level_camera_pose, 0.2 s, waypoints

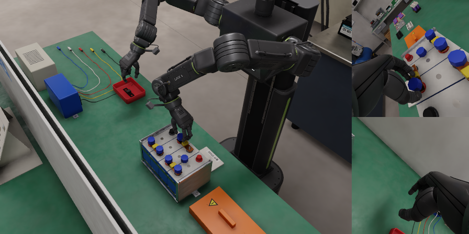R -187 839 1071, 0 100 0, -79 0 -61, 22, tips 12 15 105, 13 63 105, 5 36 62, -8 34 55, -18 33 50. L 17 899 808, 0 100 0, -68 0 73, 33, tips 13 -17 104, 20 -62 106, 5 -62 106, -8 -34 55, -18 -32 50. Base. Camera 1055, 0 71 71, 100 0 0
R453710518500600500421500439022t500500500i500500500m500500500r500500500l500500500 L504725452500600500432500573033t500500500i500500500m500500500r500500500l500500500 B500500500

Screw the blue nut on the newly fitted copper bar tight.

Rl501500499 L504725452500600500431500572033i501500500
